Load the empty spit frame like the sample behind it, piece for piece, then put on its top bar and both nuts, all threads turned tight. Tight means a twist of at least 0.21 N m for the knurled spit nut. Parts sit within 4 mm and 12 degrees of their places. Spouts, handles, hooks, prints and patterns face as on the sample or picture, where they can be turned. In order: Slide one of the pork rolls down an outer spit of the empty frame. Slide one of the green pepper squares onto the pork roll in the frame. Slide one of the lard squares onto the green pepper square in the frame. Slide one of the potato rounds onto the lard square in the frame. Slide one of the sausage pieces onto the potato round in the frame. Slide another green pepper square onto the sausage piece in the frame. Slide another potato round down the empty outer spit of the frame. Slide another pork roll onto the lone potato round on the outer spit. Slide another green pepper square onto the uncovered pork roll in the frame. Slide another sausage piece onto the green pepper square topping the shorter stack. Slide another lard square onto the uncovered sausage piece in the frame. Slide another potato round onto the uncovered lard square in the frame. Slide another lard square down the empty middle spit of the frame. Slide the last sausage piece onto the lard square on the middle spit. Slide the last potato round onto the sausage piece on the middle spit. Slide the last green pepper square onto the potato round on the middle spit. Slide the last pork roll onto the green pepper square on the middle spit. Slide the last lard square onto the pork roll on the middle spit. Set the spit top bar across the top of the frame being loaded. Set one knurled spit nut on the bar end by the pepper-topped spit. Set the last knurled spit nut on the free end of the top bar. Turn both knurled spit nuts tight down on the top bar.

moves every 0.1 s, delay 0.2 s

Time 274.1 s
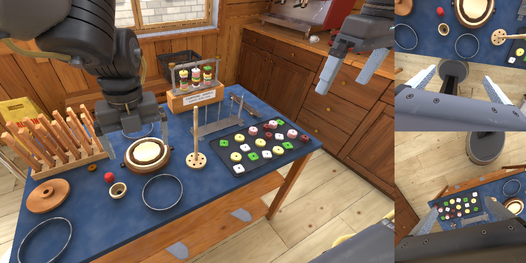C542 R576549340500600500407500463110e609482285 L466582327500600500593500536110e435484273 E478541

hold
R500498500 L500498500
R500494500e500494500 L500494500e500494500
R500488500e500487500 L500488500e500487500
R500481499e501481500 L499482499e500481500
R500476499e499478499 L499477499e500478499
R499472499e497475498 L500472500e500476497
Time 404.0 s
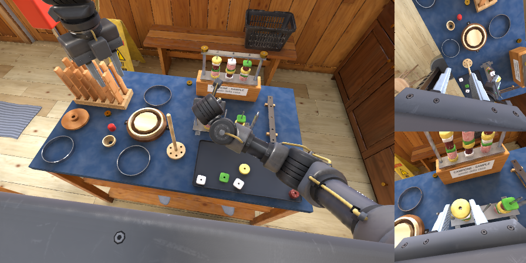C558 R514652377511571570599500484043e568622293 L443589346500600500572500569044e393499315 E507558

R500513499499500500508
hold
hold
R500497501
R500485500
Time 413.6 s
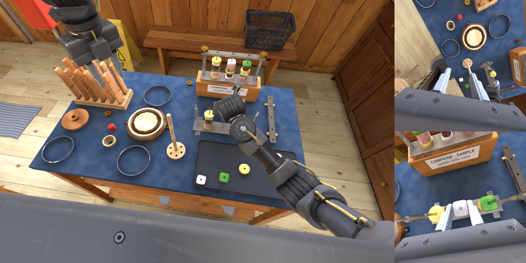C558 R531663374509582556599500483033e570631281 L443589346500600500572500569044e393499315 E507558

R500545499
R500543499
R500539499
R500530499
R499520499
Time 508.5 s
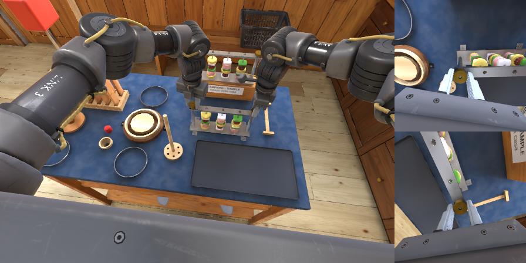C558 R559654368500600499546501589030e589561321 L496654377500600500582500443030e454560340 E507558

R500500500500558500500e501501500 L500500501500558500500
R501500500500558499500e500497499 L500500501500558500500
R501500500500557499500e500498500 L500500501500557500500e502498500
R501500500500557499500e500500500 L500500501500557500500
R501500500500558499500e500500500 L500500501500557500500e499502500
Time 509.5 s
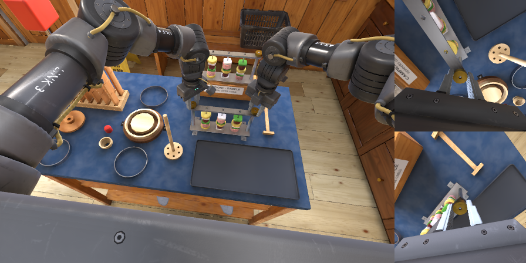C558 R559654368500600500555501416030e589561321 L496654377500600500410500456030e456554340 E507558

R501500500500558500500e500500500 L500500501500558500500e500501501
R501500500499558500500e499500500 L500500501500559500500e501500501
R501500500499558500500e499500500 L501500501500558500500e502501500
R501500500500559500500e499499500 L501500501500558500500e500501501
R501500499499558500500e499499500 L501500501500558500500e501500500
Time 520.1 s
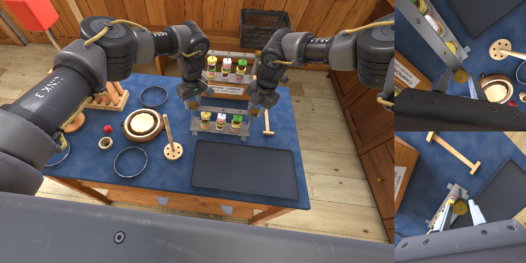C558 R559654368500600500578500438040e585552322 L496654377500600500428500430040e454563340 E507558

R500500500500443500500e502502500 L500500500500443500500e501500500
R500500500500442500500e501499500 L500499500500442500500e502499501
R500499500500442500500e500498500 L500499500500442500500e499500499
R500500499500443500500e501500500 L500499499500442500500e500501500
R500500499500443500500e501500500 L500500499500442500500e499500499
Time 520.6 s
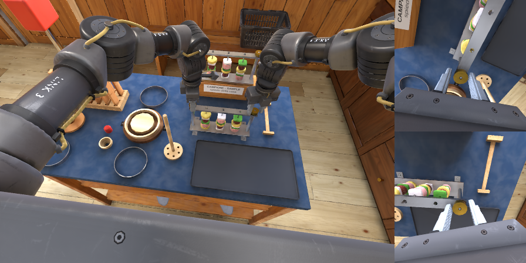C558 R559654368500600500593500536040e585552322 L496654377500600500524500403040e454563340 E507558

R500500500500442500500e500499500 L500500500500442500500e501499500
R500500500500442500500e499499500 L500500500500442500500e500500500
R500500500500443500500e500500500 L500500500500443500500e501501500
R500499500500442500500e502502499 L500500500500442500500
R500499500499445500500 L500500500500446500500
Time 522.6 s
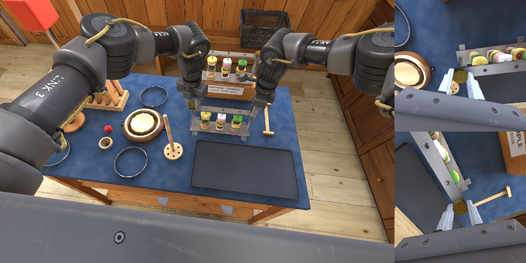C558 R559654368500600500555500583031e588558322 L496654377500600500576500435031e454560340 E507558

R500500500500558500500e503509498 L500500501500558500500
R500500500500558500500 L500500501500558500500
R501500500500557500500e501501500 L500500501500557500500e502496501
R501500500500557499500e500497500 L500500501500557500500e501500499
R501500500500558499500e500498500 L500500501500558500500e500502499
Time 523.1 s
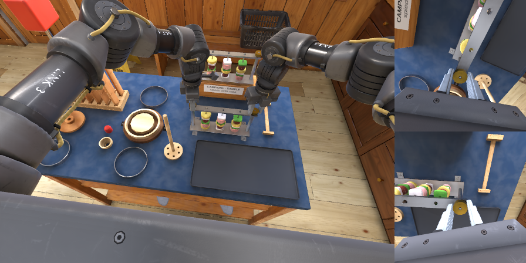C558 R559654368499600500600500495031e589562321 L496654377500600500483500401031e456554340 E507558

R501500500500558499500e500499500 L500500501500558500500e501500499
R501500500500558499500 L500500501500558500500e501500501
R501500500500558499500e499501500 L500500501500558500500e500501500
R501500500500558500500e499497501 L500500501500558500500e499501500
R501500500500558500500 L500500501500557500500e501500500
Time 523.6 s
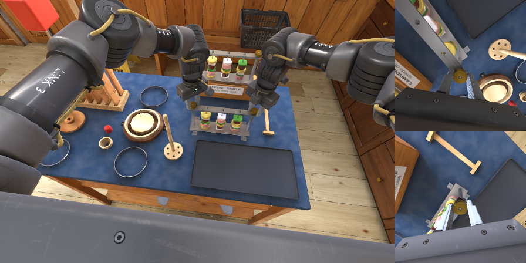C558 R559654368500600500546500411031e589562321 L496654377500600500406500465031e456554340 E507558

R501500500500558500500e499500500 L500500501500557500500e500499501
R501500500500557500500e499497501 L500500501500557500500e500500500
R501500500500558500500 L501500501500558500500e501500499
R501500500500557500500e500501500 L501500501500558500500e500500500
R501500499500558500500e499497501 L501500501500558500500e499501500
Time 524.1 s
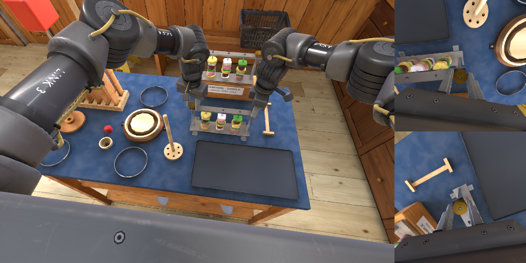C558 R559654368500600500447500415031e589562321 L496654377500600500422500563031e457554340 E507558

R501500499500557500500e499498500 L501500501500557500500e500500501
R501500499500558500500e500500500 L501500501500558499500e499500501
R501500499500558500500 L501500501500558500500e500502500
R501500499500554500500 L501500501500554500500
R501500499500535500500 L501500501500535500500
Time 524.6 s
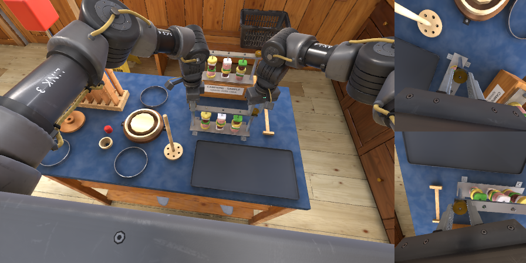C558 R559654368500600500400500503031e589563321 L496654377500600500515500599031e456554340 E507558

R500500499500514500500 L501500501500514500500
hold
hold
R500500499499499500510 L501500501500499500510
R500500499499499500509 L501500501500499500509
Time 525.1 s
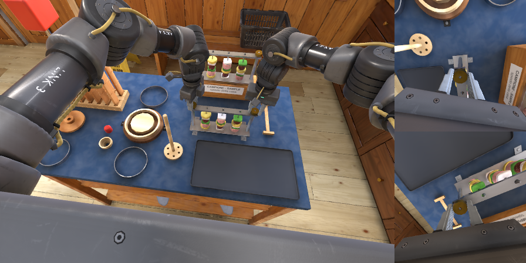C558 R559654368500600500406500534031e590565320 L496654377500600500545500589031e457553340 E507558

hold
hold
R500499500500496500500 L499500499500496500500
R499499500500477500500 L499500499500477500500
R499500500500456500500e499489500 L500500500500456500500
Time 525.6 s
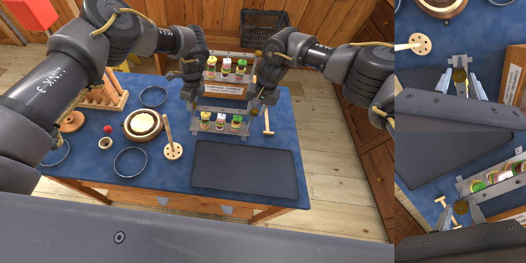C558 R559654368500600499405500532040e589565321 L496654377500600500543500590040e457553340 E507558

R499500500500444500500 L500500500500445500500
R501499500500442500500 L500500500500442500500
R501500499500443500500 L500500500500442500500
R500500500500443500500e496485502 L500500500500443500500
R500500500500443500500 L500500500500443500500
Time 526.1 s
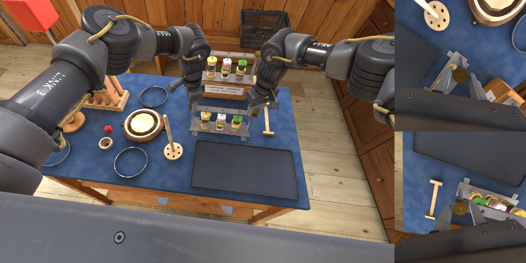C558 R559655368500600500418500443040e588560321 L496655377500600500453500588040e455560340 E507558

R500499500500442500500 L499500499500442500500
R499499500500443500500 L499499500500443500500e498502500
R500500499499443500500 L500500500500443500500e501497501
R501499500500443500500e499496501 L501499500500443501500
R500500500500442500500e502503499 L501500499500443500500e500501500
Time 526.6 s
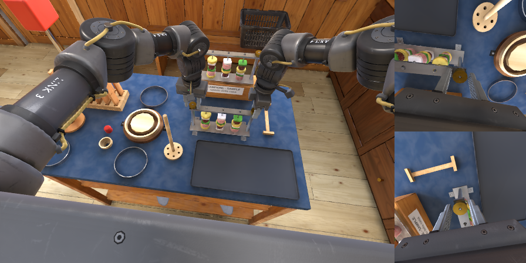C558 R559654368500600500507500400040e585552322 L496654378500600500400500505040e454563340 E507558

R500500500500442500500e502503500 L501500499500442500500e499499500
R500501500500442500500e500500500 L499500500500442500500e498498501
R500499500500442500500e501500500 L500499500500442500500e500500500
R499500499500443500500e500501500 L500499500500442500500e500501500
R500500500500443500500e500499500 L500500500500443500500e501500500
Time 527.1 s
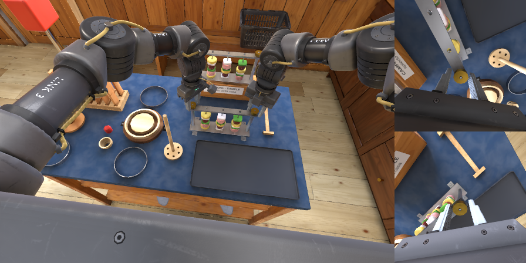C558 R559654368500600500590500456040e586553322 L496654377500600500445500417040e454563340 E507558

R500500500500443500500e499499500 L500500500500443500500e500499501
R500499500500443500500e500500500 L500500500500443500500e501500501
R500500499499442500500e500501500 L500500500500442500500e501501500
R500500500500442500500e500499500 L500500499500442500500e500500500
R500500500500442500500e500499500 L500500499500442500500e500500500
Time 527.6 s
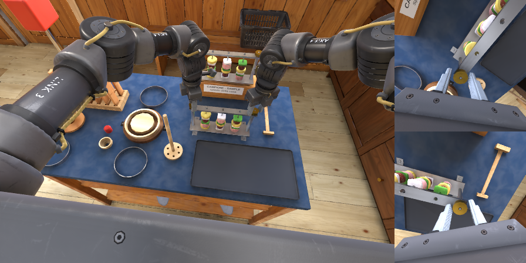C558 R559654368500600500584500554040e586552322 L496654378500600500543500410040e454563340 E507558

R500499500500443500500e500499500 L500499500500443500500e501500500
R500500500499443500500e500500500 L500500500500443500500e501501499
R500500499500442500500 L500500500500442500500
R500500499500445500500 L500500500500445500500
R500499500500465500500 L499500499500465500500
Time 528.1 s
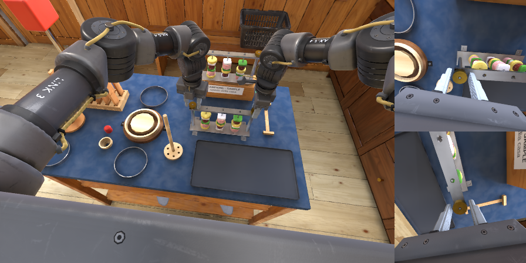C558 R559654368500600500497500600040e585551322 L496654378500600500600500491040e454564339 E507558

R500500500500486500500 L499500499500486500500
R500500500
R500500500500500500476 L500500500500500500476
hold
hold
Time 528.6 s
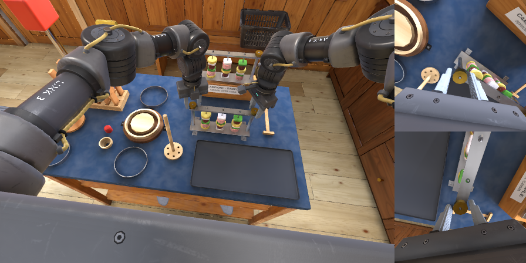C558 R559654368500600500465500594040e584549323 L496654377500600500597500523040e454566339 E507558

hold
L501499500
hold
R500499499500504500500 L501499500500504500500
R500499499500523500500 L501499500500523500500
R500499499500544500500 L501499500500544500500e500489500
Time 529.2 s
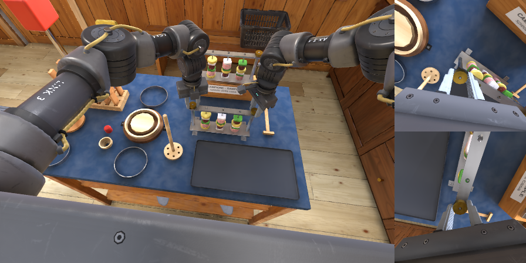C558 R559654368500600500466500594030e584549323 L496654377500600500597500522030e454566339 E507558

R500499500500555500500 L501499500500555500500
R500499500500558501500 L500499500500558500500
R500499500500558501500 L500499500500559500500
R500499500500557500500 L500499500500558500500e503485501
R500499500500558500500 L500499500500558500500
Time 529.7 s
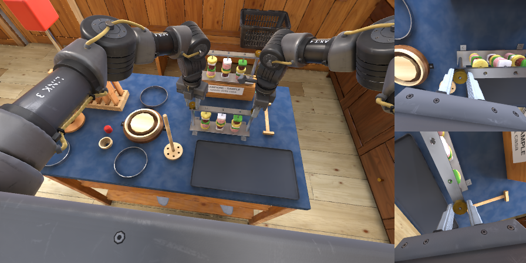C558 R559654368500600500546500589030e587556322 L496654377500600500582500443030e454561340 E507558

R500499500500558500500 L500499500500557500500
R500499500500558500500 L500499500500557500500
R500499501500557500500e500507500 L499499500500557500500
R501499501500557500500e500500500 L499499501500557500500e501497500
R501499501500557500500e500497500 L499499501500558500500e499502501
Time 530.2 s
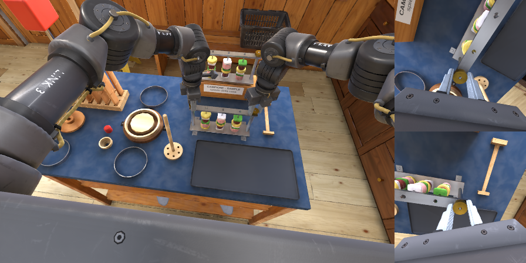C558 R559654368500600500600500504030e589562321 L496654377500600500493500400030e456554340 E507558

R501499501500557499500 L500499501500557500500e500501500
R501499501500558499500e501499499 L500499501500558500500e502500499
R501499500500558499500e500496500 L500499501500558500500e501501500
R501499500500558499500e500498500 L500499502500557500500e502501500
R501499500500558499500e500499500 L500499502500558500500e502501500
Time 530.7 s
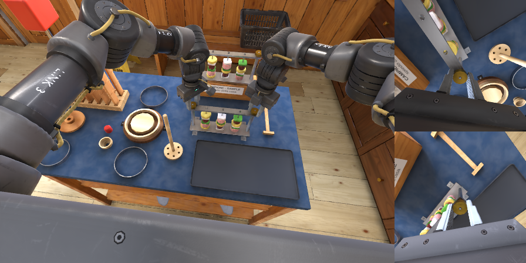C558 R559654368499600500555500417030e589562321 L496655377500600500410500456030e456555340 E507558

R501500500500558499500e500498500 L500499502501558500500e502499500
R501499500500557499500e500499500 L500499502501557500500e501500500
R501499500500557499500e500499500 L501499502501557500500e501499499
R501499499500558500500e500498501 L501499502501557500500e499500501
R501499499500558500500 L501499502501558500500e500500500
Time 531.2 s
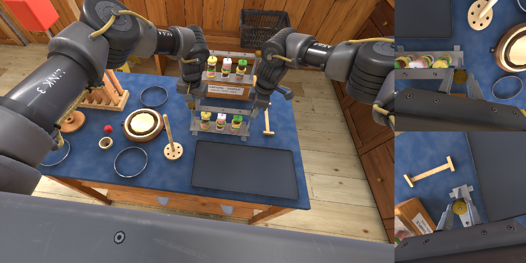C558 R559655368500600500456500410030e589562321 L496655377500600499416500555030e456555340 E507558

R501499499500557500500e500500500 L501499502500557499500e499499501
R501500499500557500500e499497501 L501499501500557499500e499500501
R501499499500557500500 L501499501500557499500e500499501
R501499499500554500500e502505499 L501499501500554499500e499499501
R501499499500535500500 L502499501500535500500
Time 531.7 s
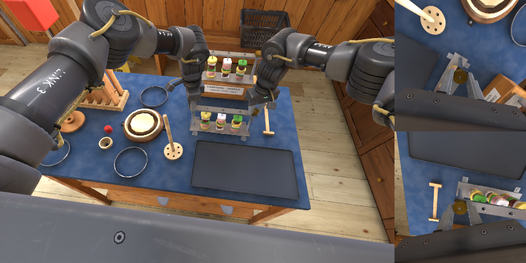C558 R559655368500600500400500492030e589563321 L495655377499600500504500600030e456555340 E507558

R501499499500513500500 L501499500500514500500
hold
hold
R500499499500500500510 L501499500500499500510
hold
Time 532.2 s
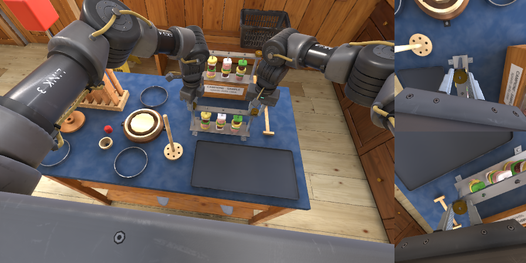C558 R559655368500600500406500533030e589564320 L496655377500600500545500589030e457554340 E507558

hold
hold
hold
hold
R500500500500496500500 L500500500500496500500
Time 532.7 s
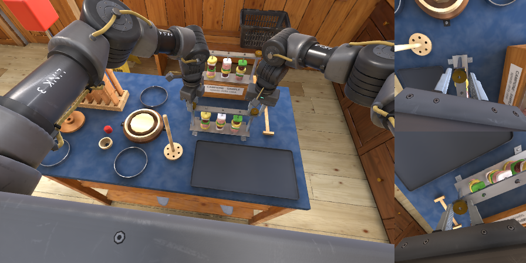C558 R559655368500600500406500534040e589564320 L496655377500600500544500590040e457554340 E507558

R500500500500477500500 L500500500500477500500
R500500500500456500500 L500500500500456500500
R499500500500445500500 L500500500500445500500
R499500499500442500500e496485503 L500500500500443500500
R499500500500443500500 L500500500500443500500
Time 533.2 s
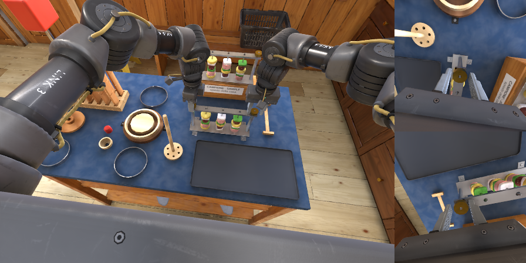C558 R559655368500600500400500492040e589561321 L496655377500600500504500600040e455558340 E507558

R500499500500443500500 L499500500501443500500
R500499500500442500500 L499500499501443500500
R500500499500443500500 L500500499500443500500e499506500
R500500499500443500500 L500500500500443500500e502501500
R501500500500443500500e497495501 L501499501500443500500e502499500
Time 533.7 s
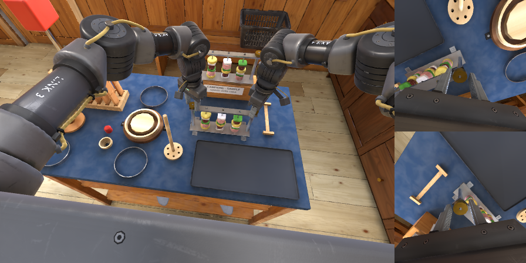C558 R559654368500600500456500410040e587554322 L496655377500600500416500555040e454563340 E507558

R501499500500443500500e499499500 L501499500500443500500e501500500
R500500499500442500500e500501500 L500500499500442500500e500500501
R500499500500443500500e500500500 L500500500500443500500e500499500
R500500500500442500500e500501500 L500500500500442500500e500500499
R500500500500443500500e500500500 L500499500500443500500e501501500
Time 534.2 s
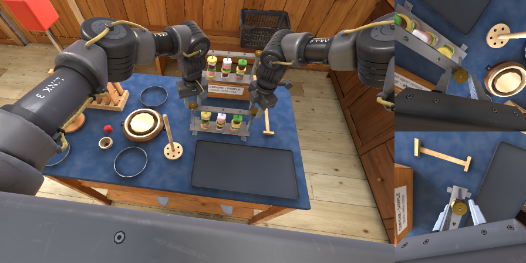C558 R559654368500600500555500416040e586552322 L496655377500600500410500456040e454563340 E507558

R500500500500443500500e500499500 L500500499500443500500e500501500
R500500500500443500500e500500500 L500500499500443500500e499500500
R499500500500443500500e501501500 L500500500500443500500e500499499
R499500500500443500500e501501500 L500500500500443500500e500500499
R500500500500443500500e501500500 L500500500500442500500e500500499
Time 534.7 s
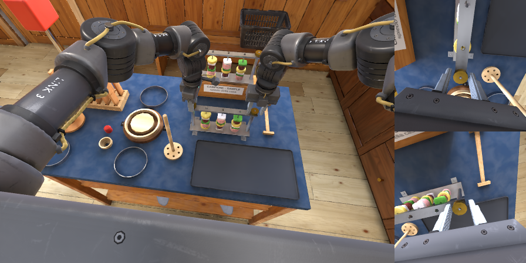C558 R559654368500600500600500504040e585553322 L496655377500600500492500400040e454563340 E507558

R500500500500442500500e501499500 L500500500500442500500e501500500
R500499500500442500500e501499500 L500499500500443500500e500499500
R500499500500443500500e501500500 L500499499500443500500e499500500
R500500500500443500500e500499500 L500499500500442500500e499501499
R500500499499443500500e498499500 L500500500500442500500
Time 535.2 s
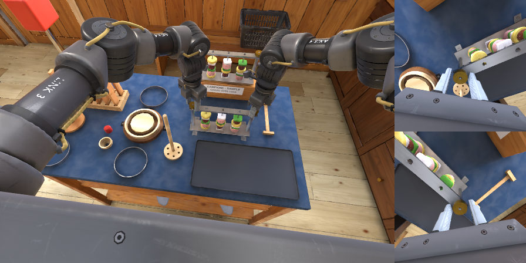C558 R559654368500600500547500588040e586552322 L496654377500600500582500442040e454563340 E507558

R500500499499446500500 L500500500500446500500
R500500500500465500500 L499500499500466500500
L499501499500486500500
R500499500500497500500 L500500500
R500499500500500500476 L500500500500500500476
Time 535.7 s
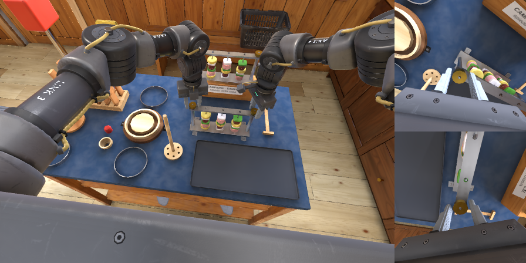C558 R559655368500600500468500595040e585551323 L496655377500600500598500521040e454566339 E507558

hold
R500500500
hold
hold
hold
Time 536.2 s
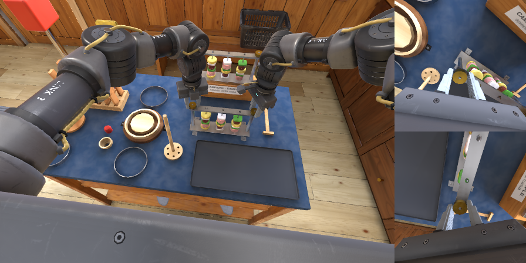C558 R559655368500600500467500595031e585551323 L496655377500600500598500521031e454566339 E507558

R500500500500504500500 L501499500500504500500
R500500500500522500500 L501499500500523500500
R500500500500543500500 L501499500500543500500
R500500500500554500500 L501499500500554500500e501487501
R500500500500555500500 L500499500500555500500
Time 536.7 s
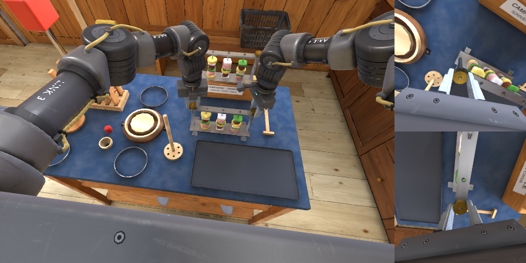C558 R559655368500600500498500600031e586553322 L496655377500600500599500490031e454565339 E507558

R500500500500555500500 L500499500500556500500
R500500500500556500500 L500499500500556500500
R500500500501556500500 L500499500500555500500e504485501
R500500500501556500500 L500499500500555500500
R500500500500556500500e503509497 L500499500500556500500
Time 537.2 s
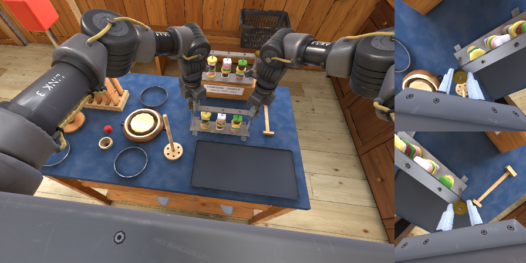C558 R559654368500600500583500556031e588560321 L496655377500600500546500411031e455558340 E507558

R500500500500555500500e501504499 L499499500500556500500e502493500
R501500500500555500500e501500500 L499499501500556500500e501498500
R501500500500556500500e500498500 L499499501500556500500e499500501
R501500500500557500500e500500500 L499499501500556500500e500499501
R501500500500557500500e500499500 L499499501500556500500e499500501
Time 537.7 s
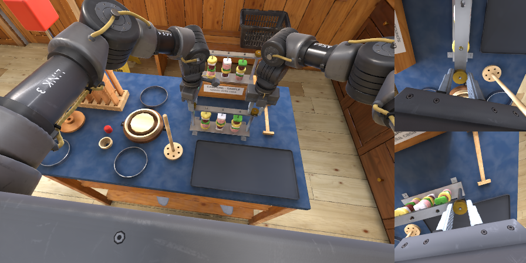C558 R559654368500600500587500451031e589562321 L496655377500600500441500420031e456555340 E507558

R501500500500556500500 L500499502501556500500
R501500500500556499500e501501500 L500499502501556500500e502500500
R501500500500557499500e500497501 L500499502501556500500e501502500
R501500500500556500500e501498499 L500499502501556500500e498501501
R501500500500556500500e500499500 L500499502501556500500e499499501
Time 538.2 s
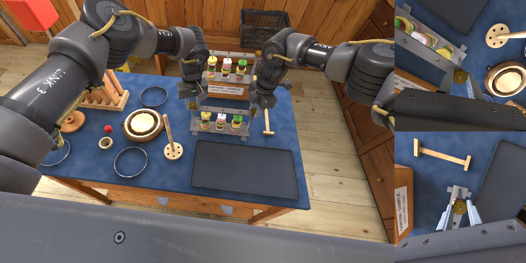C558 R559654368500600500515500401031e589562321 L496655377500600500400500497031e456555340 E507558

R501500500500555500500e499498501 L501499502500555500500e501500500
R500500500500556499500e499500500 L500499500500556500500e501499500
R500500500500558500500e499501500 L500499500500557500500e499499501
R500500500500558500500e499500500 L500499500500557500500e499499501
R501500500500553500500 L500500500500553500500e501500501
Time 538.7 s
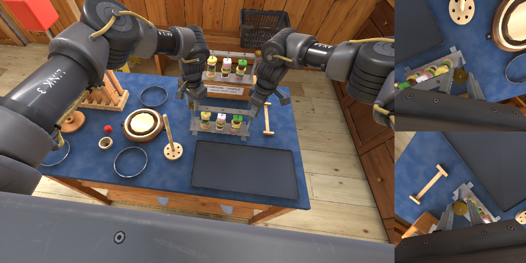C558 R559655368500600500425500434032e589562321 L496655377500600500443500582032e456555340 E507558

R501500500500534500500 L499500500500535500500
R501500501500514500500
R500500501 L500500501500504500500
hold
hold
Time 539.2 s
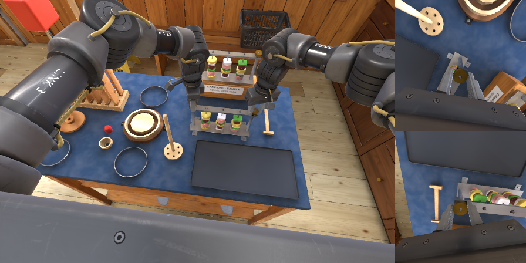C558 R559655368500600500402500479031e589563321 L496655377500600500490500600031e456554340 E507558

hold
R500500501500510500500e499496501 L500500501500510500500
R500500501500518500500e498494501 L500500501500518500500e499500500
R501500501500514500500 L500500501500515500500
R501500500
hold
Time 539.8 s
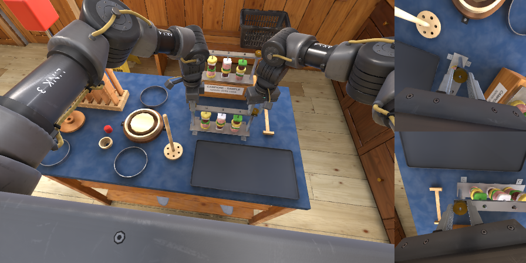C558 R559654368500600500400499494031e589562321 L496655377500600500505500600032e456554340 E507558

R501500500500501499500 L499500501
hold
hold
L499500501501509501500
L499500501501517501500e500502500
L500500501500514500500
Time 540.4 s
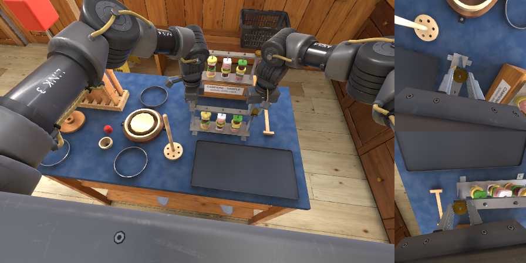C558 R559655368500600500400500496030e589562321 L496655377500600500512500599031e456554340 E507558

hold
hold
hold
R501500500500510500500
R501500500500517500500
R501500500500515500500
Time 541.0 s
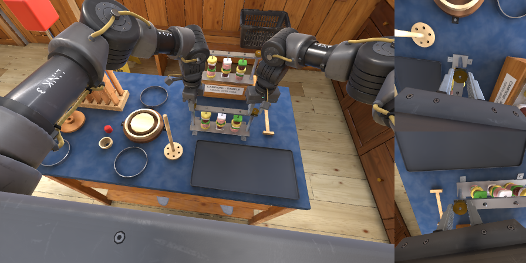C558 R559654368500600500400500497030e589562321 L496655377500600500524500597030e456555340 E507558

hold
hold
hold
R501500501500501500519 L500500501500500500520
hold
hold
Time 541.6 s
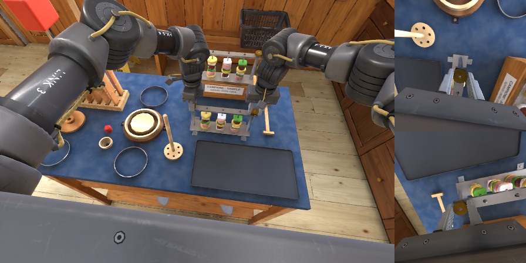C558 R559654368500600500401500512031e589563321 L496655377500600500524500597030e456555340 E507558

R500500501
hold
hold
R499495500 L500495499
R499487500e502486500 L500487499
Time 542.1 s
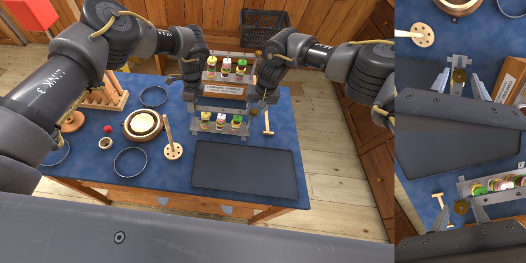C558 R559655368500600500401500513050e589563321 L496655377500600500524500597050e456555340 E507558

R504475498e508476501 L496475499
R511464494e517466497 L488464498
R521463489e526463492 L476463495
R532470483 L464470492
R538480481 L459480491
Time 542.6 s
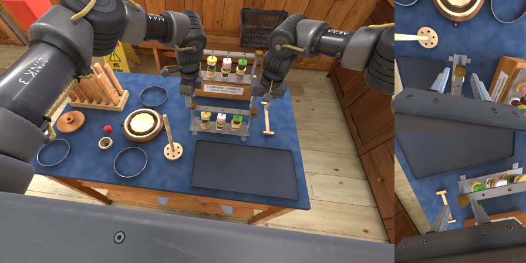C558 R563642366500600500401500513050e596550319 L491642377500600500524500597050e448544341 E507558

R536485483 L461485492
R528489487e525485486 L469489494
R519493491e516485490 L479492496
R510495495e507490495 L488496498
R504498498
